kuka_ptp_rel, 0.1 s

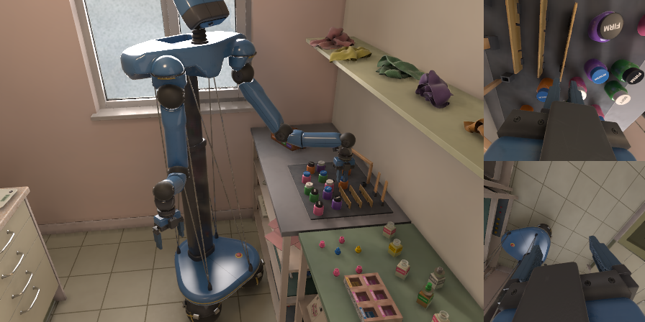R joints 45 1 116 0 -113 -45, 336 -471 982, 5 -5 -100, 0 -100 5, 94. L joints 20 32 68 0 -100 -59, 587 406 960, -1 0 -100, -62 -78 0, 20. Torso joints 790. Base. Camera 1295 -1013 1947, -61 61 -50, 71 70 -2

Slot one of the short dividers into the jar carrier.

L: PTP_REL {A1 -0.88, A2 1.67, A3 -3.74, A4 0.01, A5 2.08, A6 0.89}
